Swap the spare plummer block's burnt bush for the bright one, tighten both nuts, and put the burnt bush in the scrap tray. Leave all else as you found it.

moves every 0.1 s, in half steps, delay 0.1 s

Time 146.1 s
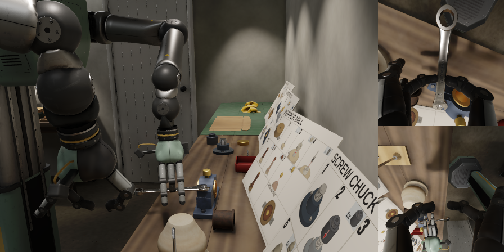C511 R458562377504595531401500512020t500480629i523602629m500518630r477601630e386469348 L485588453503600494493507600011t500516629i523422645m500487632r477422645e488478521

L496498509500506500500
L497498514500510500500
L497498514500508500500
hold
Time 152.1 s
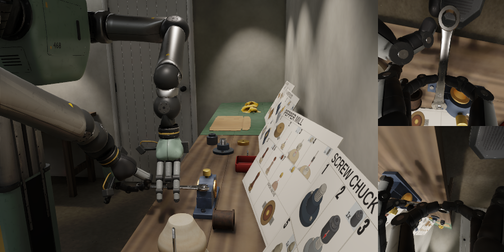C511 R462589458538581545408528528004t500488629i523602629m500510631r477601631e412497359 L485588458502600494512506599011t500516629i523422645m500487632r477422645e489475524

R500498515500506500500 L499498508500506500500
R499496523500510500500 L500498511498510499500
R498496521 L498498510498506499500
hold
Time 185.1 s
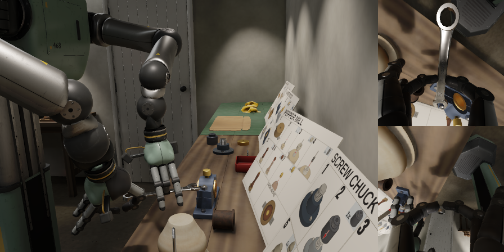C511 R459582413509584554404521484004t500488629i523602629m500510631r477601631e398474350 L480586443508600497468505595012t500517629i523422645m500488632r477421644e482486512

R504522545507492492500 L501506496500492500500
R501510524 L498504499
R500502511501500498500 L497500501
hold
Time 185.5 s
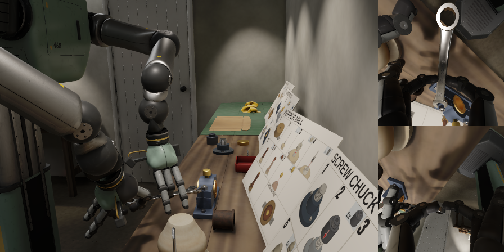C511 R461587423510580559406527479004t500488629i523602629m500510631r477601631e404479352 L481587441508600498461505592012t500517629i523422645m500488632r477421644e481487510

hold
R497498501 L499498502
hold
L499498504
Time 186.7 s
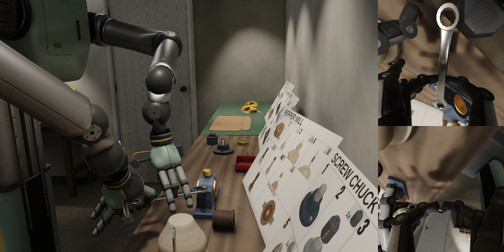C511 R464589427510580559406528479004t500488629i523602629m500510631r477601631e409480353 L484589444510599494462509592012t500517629i523422645m500488632r477421644e483488515

R510496517 L508496512
R510498517 L506496511
R509498514 L505498509
R506498513 L502498505
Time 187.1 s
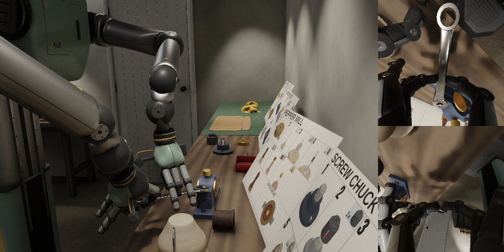C511 R466589430511580559406528479004t500488629i523602629m500510631r477601631e412480355 L487588446510599494462510592012t500517629i523422645m500488632r477422645e484488517

R503498508 L500498504
R500498504
hold
R499498504
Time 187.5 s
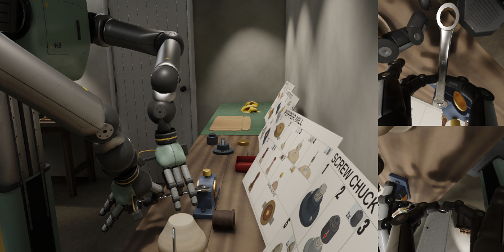C511 R468589432511580559406528479004t500488629i523602629m500510631r477601631e413481355 L487588446510599494462510592012t500517629i523422645m500488632r477422645e484488518

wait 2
R498498506
R496496509
R496496511
R496498509
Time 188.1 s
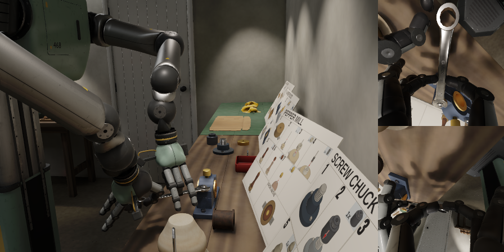C511 R467589433511580559406528479004t500488629i523602629m500510631r477601631e413481355 L487589446510599494462509592012t500517629i523422645m500488632r477422645e484488518

R497498507
hold
hold
hold
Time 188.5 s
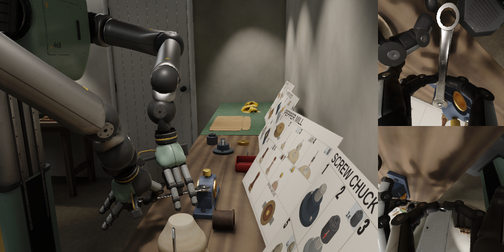C511 R467589434511580559406528479004t500488629i523602629m500510631r477601631e413481355 L487588446510599494462509592012t500517629i523422645m500488632r477422645e484488518

R495498507500504500500 L498496506500502500500
R492498514500506500500 L497498507500506500500
R491498518498508499500 L496498509500508500500
R491498518500508500500 L496498509500508500500
R493498512500506500500 L497496507
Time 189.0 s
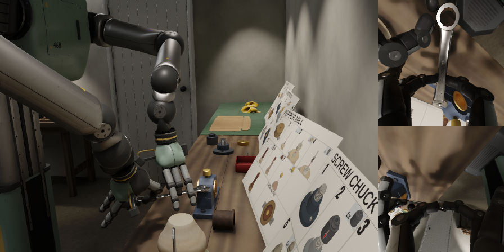C511 R466589436513580558405528483004t500488629i523602629m500510630r477601631e412482355 L487589447510599494466509594012t500517629i523422645m500488632r477422645e485487519

hold
hold
hold
Rm500501502
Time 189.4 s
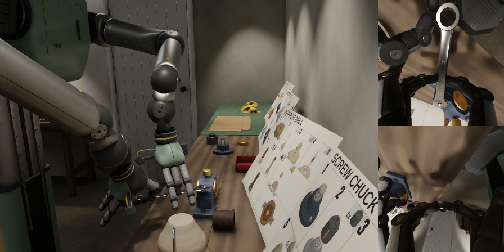C511 R465589437515580558405528485004t500488629i523602629m500509630r477601631e412482355 L487588447510599494467509594012t500517629i523422645m500488632r477422645e485487519

hold
L498498506
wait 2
R493498519500506500500 L496498511500508500500
R489498528500514500500m500502501 L493496517500514500500
R490498524m500502502 L494496515500510500500
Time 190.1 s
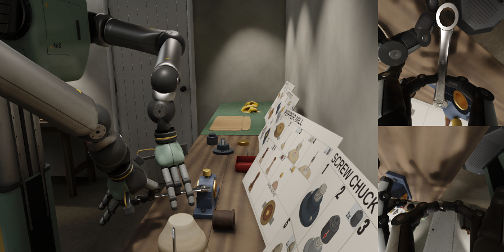C511 R465589438516580558405528489003t500488629i523602629m500509630r477601631e411483355 L486589448510599493471509595012t500516629i523422645m500487632r477422645e485487520

R493498517 Lt500493496
hold
Rm500503503
R498498510500502500500 L498498506500502500500
R497498514500504500500 L497498507
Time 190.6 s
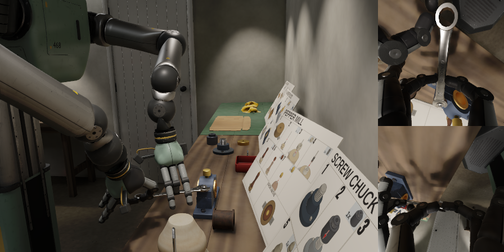C511 R464589439518580557404528491003t500488629i523602629m500509630r477601631e411483355 L486588449509599493473509596012t500516629i523422645m500487632r477422645e486487521

R494496519500504500500m500504503 L496498509500504500500
hold
hold
hold
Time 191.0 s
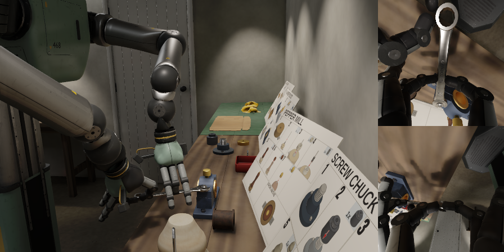C511 R464589440519580556404527494004t500488629i523602629m500510630r477601631e410484355 L486588449509599493476509597012t500516629i523422645m500487632r477422645e486486521

R492498527500510500500m500503503 L495498513500510500500
R486498540500518500500 L493498519500518500500e505490509
R489498534501514498500 L493498517e504490506
L496496509
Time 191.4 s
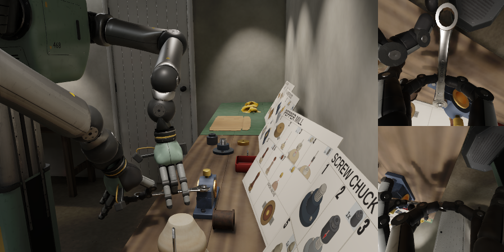C511 R463589443523580555404527501004t500488629i523602629m500510630r477601631e410485355 L486589451509599493482509598012t500516629i523422645m500487632r477422645e487485523

L498498506500502500500
Rm500503504 Lm500516490
R497498512
R497498514500500500500m500503503
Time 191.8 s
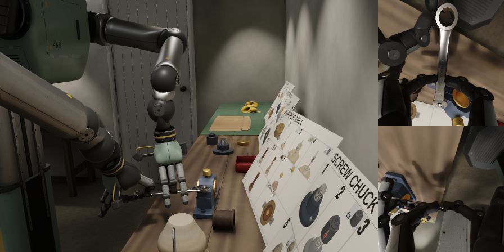C511 R463589444525580555404528503004t500488629i523602629m500510631r477601631e410486355 L485589451509599492484509598012t500516629i523422645m500487632r477422645e487485523

R493498527500508500500 L496496511498508499500
R493496540500516500500 L495496517498518499500
R494496536500514500500m500504503 L496496516500514500500
hold
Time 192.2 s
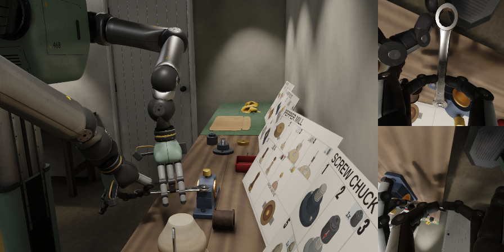C511 R462589448529580552404528510004t500488629i523602629m500510631r477601631e410487356 L485588453508599491492509599012t500516629i523422645m500487632r477422645e488484525

hold
hold
R498498527500508500500m500504503 L497498512500510500500
R497498540500516500500 L497498518500518500500
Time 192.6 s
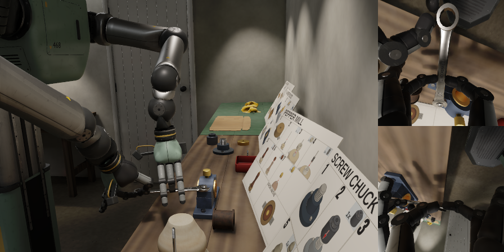C511 R462589448530580552405528512004t500488629i523602629m500510631r477601631e410488356 L485588453508599492494509599011t500516629i523422645m500487632r477422645e488484525

R497496535501514498500 L498496516497512501500
hold
L498498506500500500500
hold
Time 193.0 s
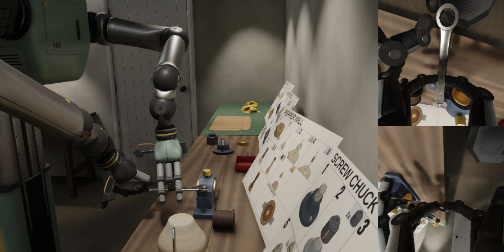C511 R461589452534580549406528519004t500488629i523602629m500510630r477601631e411491357 L485588455507599490501510600012t500516629i523422645m500487632r477422645e489483528

R500498515 L498498506500502500500
R499498530500508500500e522508511 L497498514500510500500
R498496542500518500500 L497498518500516500500
R501496535 L498496516498512499500
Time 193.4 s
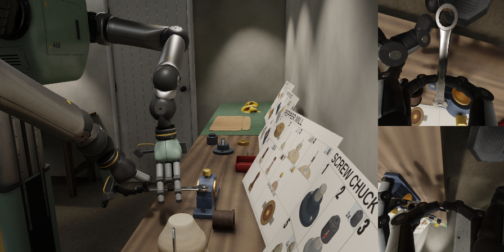C511 R461589454536580548407528523005t500488629i523602629m500511630r477601631e413491358 L485589456507599491506509599012t500516629i523422645m500487632r477422645e489483528

R502496522
L498498506
hold
R501498513502502501500 L498498506500502500500
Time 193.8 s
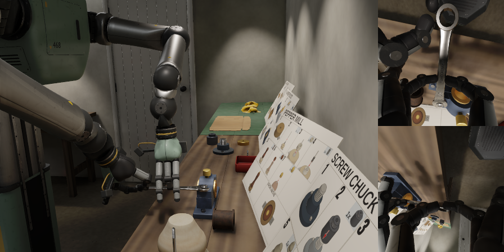C511 R461589456538580546408528527005t500488629i523602629m500510630r477601631e414493359 L485588457507599490510509599011t500516629i523422645m500487632r477422645e489482530

R502498529500510500500m500503504 L499498513500510500500
R503496542501518498500 L499498519500516500500
R503496536501514498500 L500498517500512500500
L498498510
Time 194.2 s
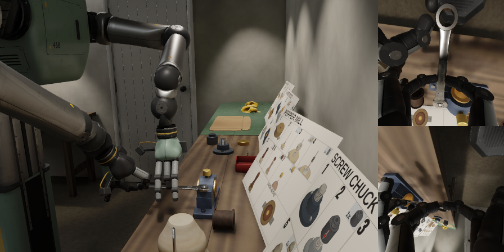C511 R461589460542580543410528535004t500488629i523602629m500510631r477601631e416497361 L485588459506599490518509598012t500516629i523422645m500487632r477422645e490482532

hold
hold
R506498528500510500500 L499498513500510500500
R507496542500518500500 L501498520500518500500
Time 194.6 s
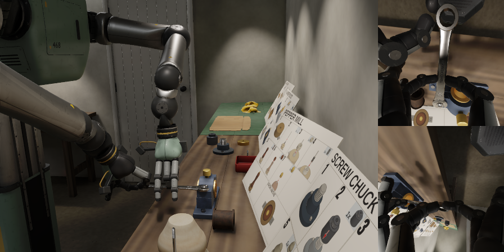C511 R461589461542580542411528536004t500488629i523602629m500510631r477601631e416497361 L485589459506599490520509598011t500516629i523422645m500487632r477422645e490482531

R507496535501514498500m500503503
R506496522 L498498510
hold
L498498506500500500500
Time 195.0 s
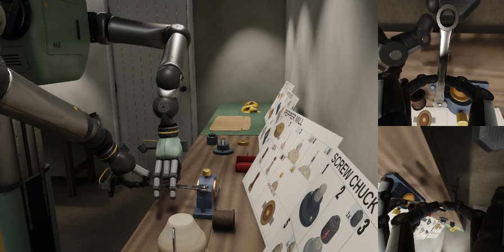C511 R462589464545580539414528543004t500488629i523602629m500510631r477601631e418501364 L486588461505599489527509596012t500516629i523422645m500487632r477422645e490481533

R505498515 L498498506500502500500
R510498530500510500500 L499498513500510500500t500493497m500516489
R513496542500518500500 L502498518497516501500
R511496537501514498500 L500498515497512501500e503488503
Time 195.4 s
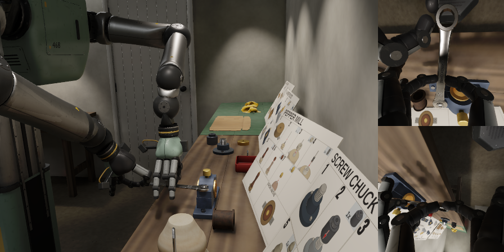C511 R462589466547581537416527547004t500488629i523602629m500510631r477601631e420502366 L486588462504599490532509594011t500516629i523422645m500487632r477422645e491480534

L498498510e500492494
Le500498496
L497498503500500500500
R507496514 L498498506500502500500
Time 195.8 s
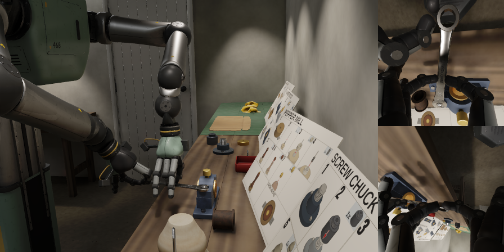C511 R463589469549580535418528550005t500488629i523602629m500510631r477601631e421505368 L486588463503599489535509593011t500516629i523422645m500487632r477422645e491479535

R511496526500510500500 L500498511500510500500
R515496538501518498500 L502498518500516500500
R515496534501514498500m500502503 L502498516500512500500
R515494527e519504516
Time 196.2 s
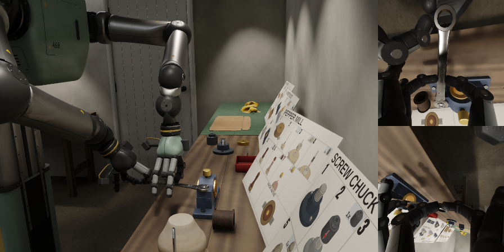C511 R463589471551581530422528557003t500488629i523602629m500508628r477601631e423509371 L486588464503599489543509590012t500516630i523422645m500487632r477422645e491478536

Rm500505506
hold
R515494521503500499500m500506507
R511492511503492499500m500507507 L500500506500494500500
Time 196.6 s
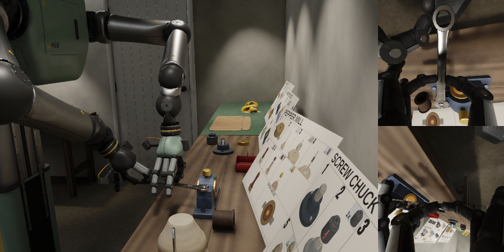C511 R463589471551580530423528557002t500488629i523602629m500508628r477601631e424508372 L486588464503599489543509590012t500516630i523422645m500487632r477422645e491478536

R507494499501486498500m500507508 L497500501500488500500
R504496491500486500500m500507507 L498500499500488500500
R498498482500490500500 L496500499500490500500
R494498478500494500500 L496498499500492500500
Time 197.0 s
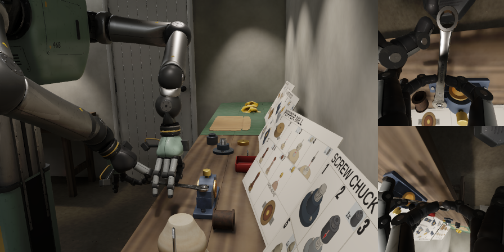C511 R463589469548580535418528550007t500488629i523602629m500512634r477601631e422505369 L486589464503599489536509593003t500514629i523422645m500493628r477422645e491479535

R490498477500496500500m500502501 L495498496498494499500t500494497m500505499
R492498482m500498497
R496500494500498500500m500495495 Lt500499501i500475484m500497505r500475484
Lt500497501m500498504
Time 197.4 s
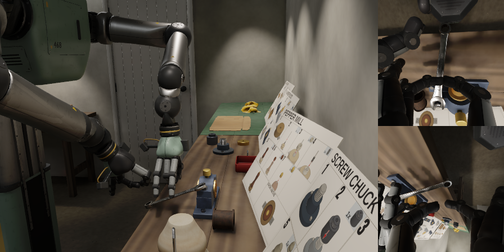C511 R462588464547580537417528548008t500488629i523602629m500514634r477601631e418502365 L486588463504599489533510594000t500511628i523421644m500497627r477421645e491479535

Lt500495501
hold
Lt500497498i500499499m500503499
L498498499t500495496i500505504m500509496r500502502
